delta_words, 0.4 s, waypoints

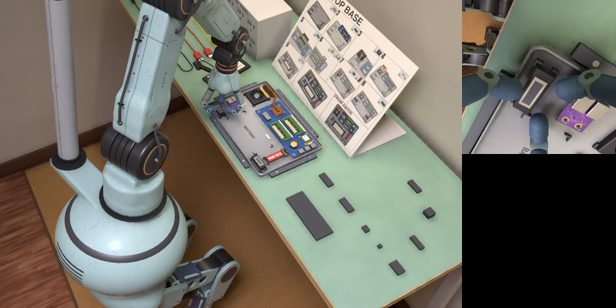R -28 1182 1125, -10 99 -6, 87 12 49, 33, tips 0 -24 133, 21 12 133, -21 12 133. Base. Camera 1199, 0 78 63, 100 0 0

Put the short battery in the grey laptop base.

R up 14 tipaway 1 cw 1 tipright 1 open 1i501500500m500500500 B500500500
